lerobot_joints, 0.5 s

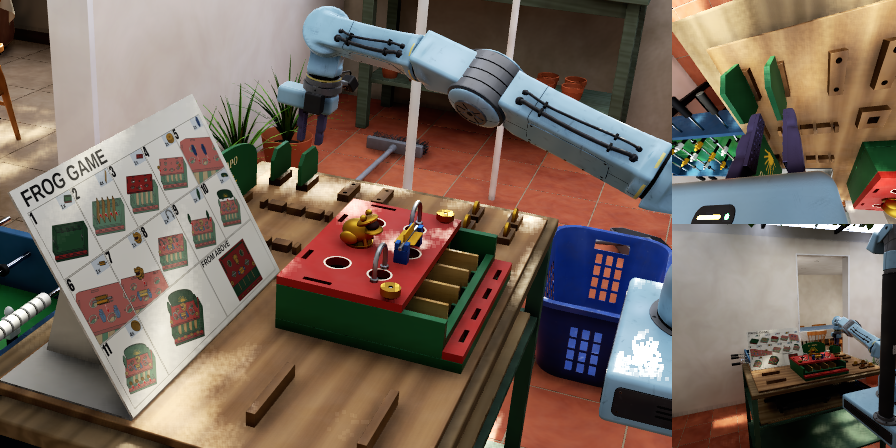R joints 3 69 -44 30 -107 -101 98, 771 -157 112, 9 0 -100, -100 0 -9, 23. Torso joints 532. Camera 147 1438 730, 31 -85 -42, -93 -36 5
{"j1.pos": 3.3, "j2.pos": 69.0, "j3.pos": -43.7, "j4.pos": 30.1, "j5.pos": -106.9, "j6.pos": -100.9, "j7.pos": 97.8, "grip.pos": 32, "t1.pos": 532.4}

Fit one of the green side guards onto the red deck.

{"j1.pos": 3.8, "j2.pos": 69.8, "j3.pos": -43.5, "j4.pos": 28.8, "j5.pos": -106.8, "j6.pos": -100.9, "j7.pos": 98.2, "grip.pos": 32, "t1.pos": 532.4}
